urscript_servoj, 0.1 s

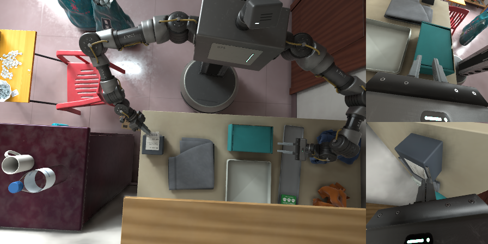R joints 93 74 -121 106 -11 13 11, 543 -361 101, 51 64 -57, -70 -8 -71, 0. L joints 76 69 -79 90 -60 43 -145, 505 362 159, 7 -81 -58, -100 -8 0, 28. Torso joints 706. Base. Camera 536 -162 1235, -7 -1 -100, -17 99 0
servoj([1.6162, 1.2890, -2.1175, 1.8453, -0.1833, 0.2340, 0.1978]) # right
rq_move(254) # right
servoj([1.3228, 1.2026, -1.3703, 1.5673, -1.0449, 0.7571, -2.5288]) # left
rq_move(190) # left
set_torso([0.706])
set_base([0.000, 0.000, 0.0000])

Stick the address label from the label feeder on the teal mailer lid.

servoj([1.6905, 1.3066, -2.0804, 1.8698, -0.2801, 0.2452, 0.2355]) # right
rq_move(255) # right
servoj([1.3224, 1.2043, -1.3694, 1.5703, -1.0439, 0.7563, -2.5275]) # left
set_base([0.000, 0.000, -0.0003])
